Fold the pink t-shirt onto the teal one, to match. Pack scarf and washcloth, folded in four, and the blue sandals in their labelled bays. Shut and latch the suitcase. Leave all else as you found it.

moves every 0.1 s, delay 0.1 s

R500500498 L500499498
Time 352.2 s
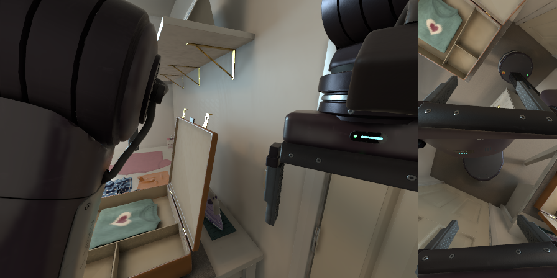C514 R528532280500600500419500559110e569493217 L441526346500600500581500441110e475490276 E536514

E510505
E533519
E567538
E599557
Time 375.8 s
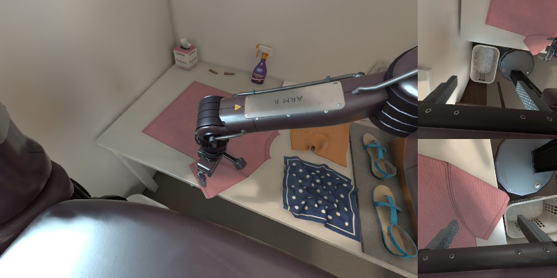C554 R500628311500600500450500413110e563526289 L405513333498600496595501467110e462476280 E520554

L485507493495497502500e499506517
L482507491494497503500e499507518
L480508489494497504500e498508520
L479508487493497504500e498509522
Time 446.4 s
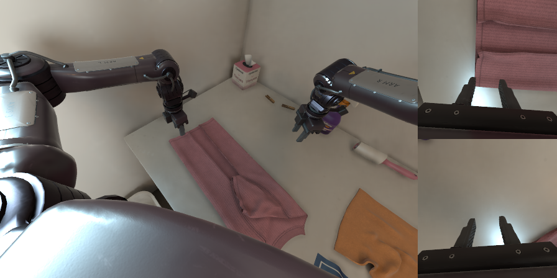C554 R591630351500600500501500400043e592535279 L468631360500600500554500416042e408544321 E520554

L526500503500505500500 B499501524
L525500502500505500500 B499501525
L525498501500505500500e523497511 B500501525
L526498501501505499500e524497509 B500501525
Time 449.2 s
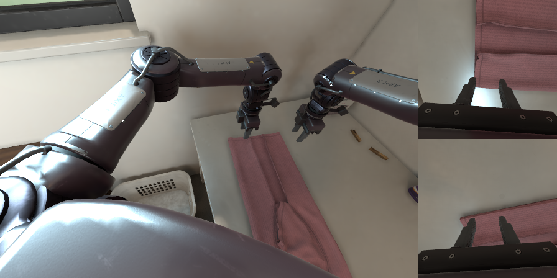C554 R590631351500600500501500400043e591535279 L537631354500600500510500401042e470544326 E520554

L512499494 B499500513
L511499495500502500500 B500500512
L510499495500502500500 B500501511
L508500496500502500500 B500501510
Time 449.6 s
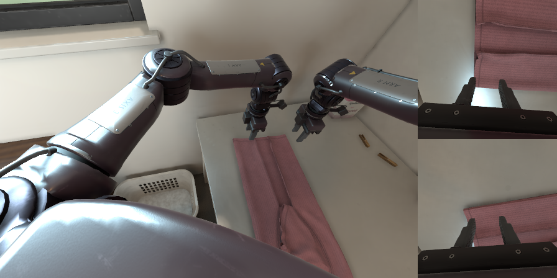C554 R590631351500600500501500400043e591535279 L542631353500600500507500400042e476544324 E520554

L507500496500502499500 B500500510
L506499496501502499500 B500500509
L506499495 B500500507
L505499496500501500500 B500501506
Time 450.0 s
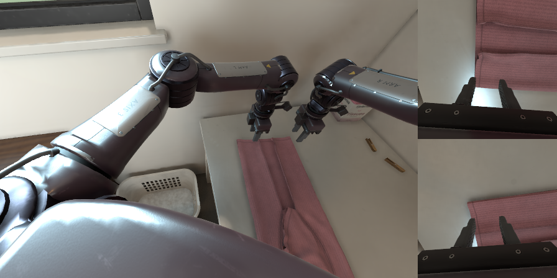C554 R590631351500600500501500400043e591535279 L546631351501600500504500400042e479544323 E520554

L504499497500501500500 B500500506
L503499497500501500500 B500500505
L502499497500501500500 B500500504
hold
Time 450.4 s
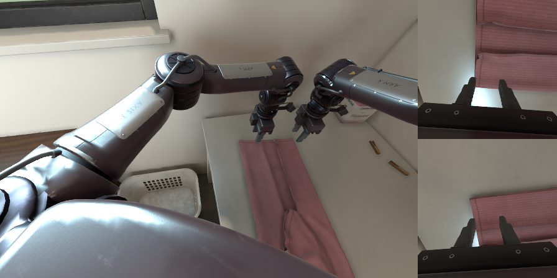C554 R590631351500600500501500400043e591535279 L548631350500600500502500400042e481545321 E520554

L499499498 B500500501
hold
L499499499
hold
hold
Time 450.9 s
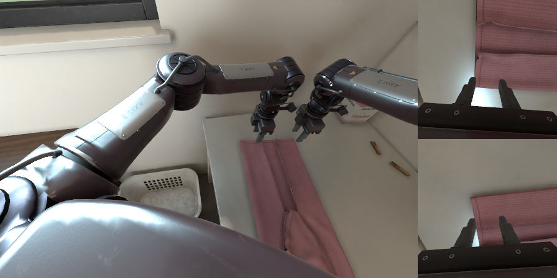C554 R590631351500600500501500400043e591535279 L548631350500600500502500400042e482545321 E520554

E499500
E484498
E458495
E433491
E425490
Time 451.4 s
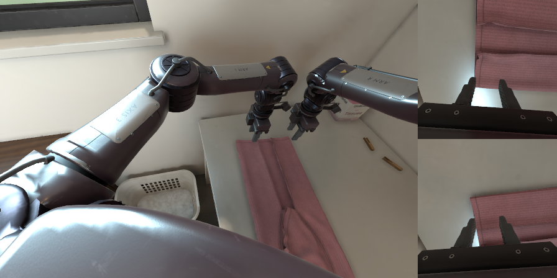C553 R578631359500600500511500401043e586535288 L536631355500600500512500401042e473545319 E514554

E441492
hold
hold
hold
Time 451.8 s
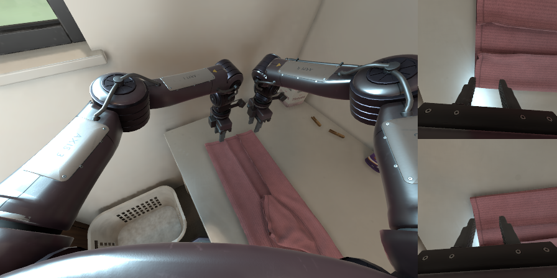C551 R546631374500600500534500406043e570536307 L506632360500600500535500407042e453545311 E501552

hold
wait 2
R499500498
R498504499 L497504498
R497509499 L495509497
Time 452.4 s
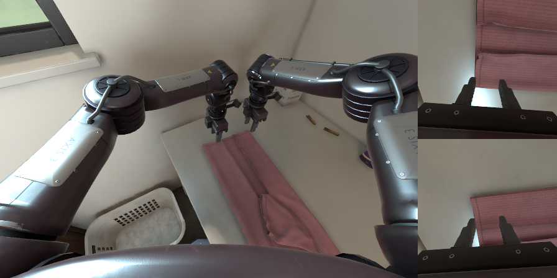C551 R544632375500600500535500406043e569536308 L505632360500600500536500407042e452546310 E500552

R496513499500499500500 L493514497e500502501
R496516500 L492516497e500500501
R497518499e491521504 L492517497e499503501
R497518499 L493518496e500508500
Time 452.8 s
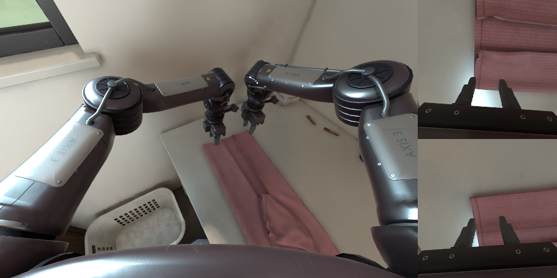C551 R543639375500600500536500407043e567542309 L503639359500600500536500407042e451547310 E500552

R498518499 L495518497e503510499
R498518499500499499500 L497518498
R499517498 L498517498500499500500
R499514498 L499514498
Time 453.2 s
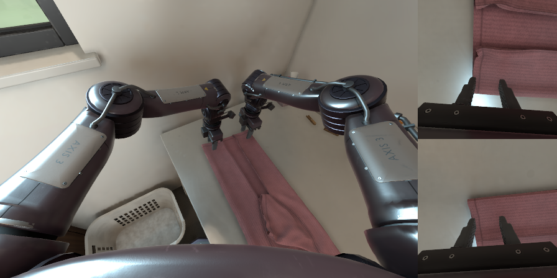C551 R542647376500600500537500407043e564548309 L501647359500600500536500407042e451551310 E500552

R500511498 L499511498
R500508498 L499508498
R500504497 L499504499
R500500498500500500497 L499501498
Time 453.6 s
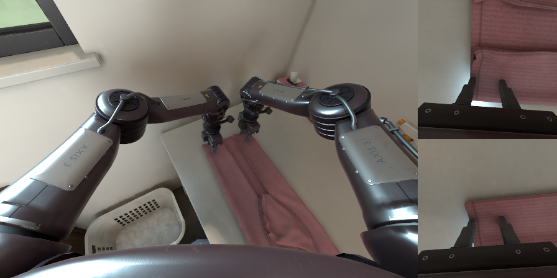C551 R542652376500600500537500407043e563551309 L501652359500600500537500407042e452553310 E500552

R500499498500500500509
hold
hold
hold
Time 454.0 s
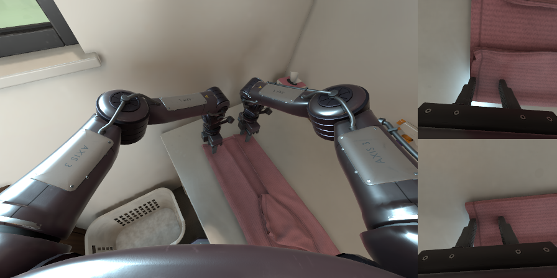C551 R543652376500600500537500407041e563551310 L501652359500600500537500407042e452553310 E500552

hold
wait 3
R498499497 L497500498
hold
hold
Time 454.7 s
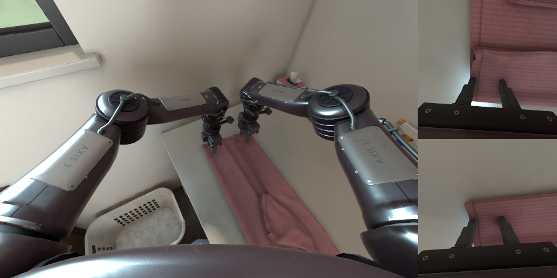C551 R542652376500600500537500407042e563551310 L501652359500600500537500407042e452553310 E500552

hold
R500500497
R500501497 L499500498
R499502498 L499501498
R499504498
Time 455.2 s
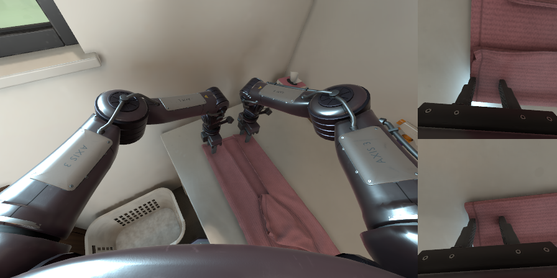C551 R542652376500600500537500407042e563551310 L501652359500600500537500407042e452553310 E500552

R500504497 L498501498
R500504497
L499502499
hold
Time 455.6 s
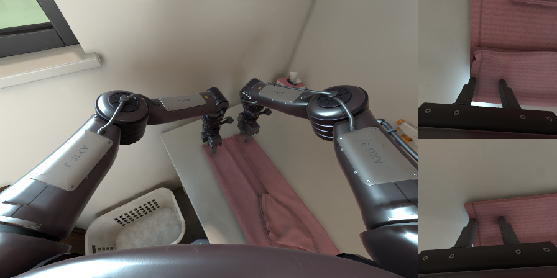C551 R542653376500600500537500407042e563551310 L501653359500600500537500407042e452554311 E500552

R500504497500500500495 L499501499500500500495
hold
R500503497
hold
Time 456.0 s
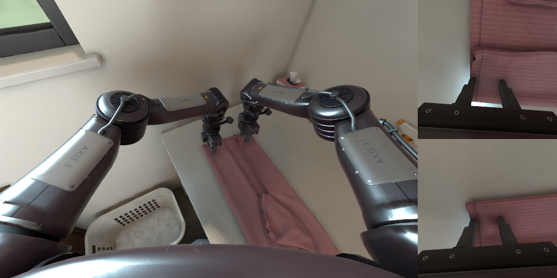C551 R542653376500600501537501407038e563551310 L501653359500600500537500407037e452554311 E500552

R499504497
hold
R500504497499500500496 L499501498500500500496
hold
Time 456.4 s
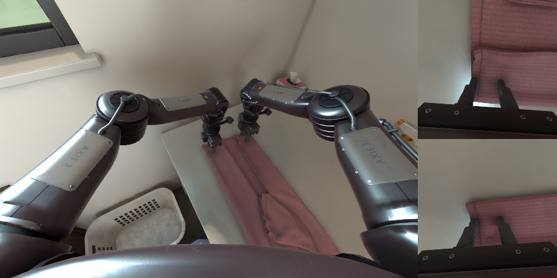C551 R542653376500600501537501407034e563551310 L501653359500600500537500407034e452554311 E500552

R500504497499500500496 L499501499499500500496
L499502499
R500504497500499500495 L499502498500501500495
hold
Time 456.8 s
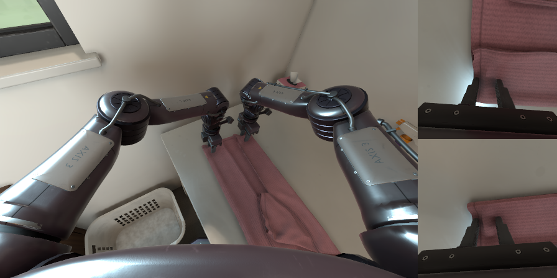C551 R542653376500600501537501407026e563551310 L501653359500600500537500407025e452554311 E500552

R500504497499500499496 L499502499500500500496
hold
R500503498500500500495 L499502498500500500496
hold
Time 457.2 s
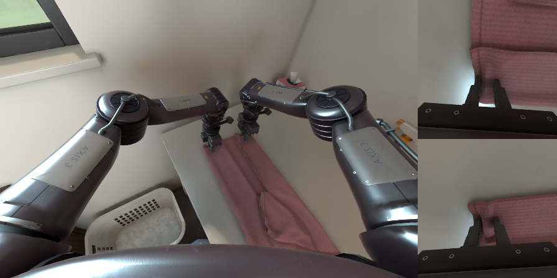C551 R542652376500600500537500407018e563551310 L501653359500600500537500407018e452554311 E500552

R500504497500500500495 L499502499500500500495
hold
R500503498500500500493 L499502499499500500493
R500503498499500500493 L499502499500500500493
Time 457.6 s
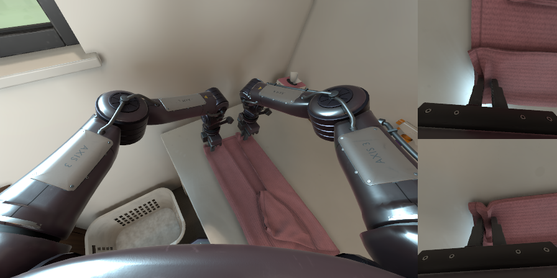C551 R542653376500600501537501407007e563551310 L501653360500600500537500407005e452554311 E500552

R500504498 L499502498
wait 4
L499503498
hold
L499502498
